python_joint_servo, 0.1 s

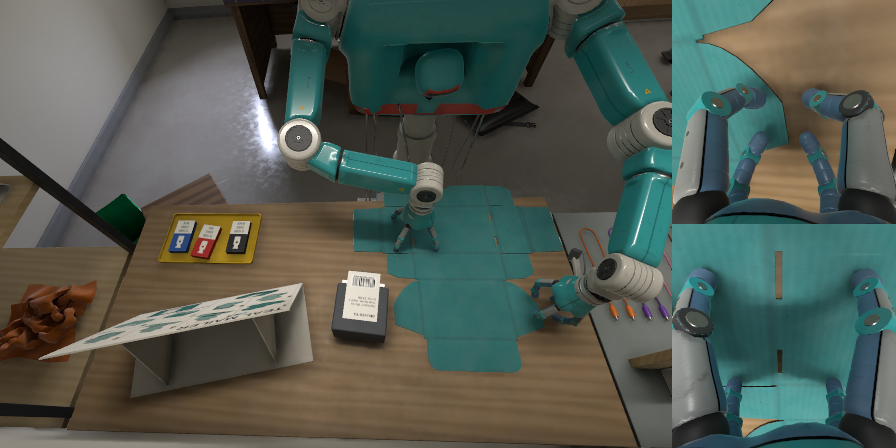R joints 66 20 -79 90 67 -82 36, 384 -23 13, -1 0 -100, 67 75 -1, 126, tips 0 -73 123, 73 0 123, 0 73 123, -73 0 123. L joints 66 35 -68 47 90 -76 -31, 576 268 28, -7 -16 -98, -63 77 -8, 45, tips 0 29 123, 29 0 123, 0 -29 123, -30 0 123. Torso joints 479. Base. Camera 848 -140 810, -51 -11 -85, -8 99 -7
right.servo_j([1.148, 0.341, -1.386, 1.577, 1.167, -1.429, 0.624])
right.gripper.move(0.126)
right.move_thumb(0.000, -0.073, 0.123)
right.move_index(0.073, 0.000, 0.123)
right.move_middle(0.000, 0.073, 0.123)
right.move_ring(-0.073, 0.000, 0.123)
left.servo_j([1.145, 0.619, -1.186, 0.812, 1.570, -1.333, -0.542])
left.gripper.move(0.045)
left.move_thumb(0.000, 0.029, 0.123)
left.move_index(0.029, 0.000, 0.123)
left.move_middle(0.000, -0.029, 0.123)
left.move_ring(-0.030, 0.000, 0.123)
torso.move(0.479)
base.move(0.000, 0.000, 0.000)

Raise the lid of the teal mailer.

right.servo_j([1.140, 0.336, -1.392, 1.563, 1.162, -1.420, 0.615])
right.move_index(0.072, 0.000, 0.123)
right.move_middle(0.000, 0.072, 0.123)
left.servo_j([1.135, 0.584, -1.187, 0.748, 1.561, -1.312, -0.575])
left.move_ring(-0.030, 0.000, 0.124)
